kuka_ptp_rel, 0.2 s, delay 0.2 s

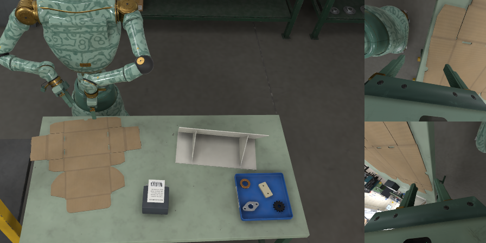R joints 14 43 -54 133 36 -69 -11, 334 -78 89, 46 49 -74, -85 0 -53, 46. L joints 83 18 -112 107 90 -82 30, 364 43 66, 5 0 -100, 100 0 5, 100. Torso joints 370. Base. Camera 1606 276 1699, -57 11 -81, 10 99 7

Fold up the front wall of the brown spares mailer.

R: PTP_REL {A1 -0.14, A2 0.08, A3 0.01, A4 0.16, A5 -0.16, A6 0.02, A7 0.05}
L: PTP_REL {A1 0.05, A2 -0.03, A3 -0.04, A4 0.18, A5 -0.05, A6 -0.07, A7 0.25}
SET_base({forward 20.9, left -12.1, turn_left 1.63})
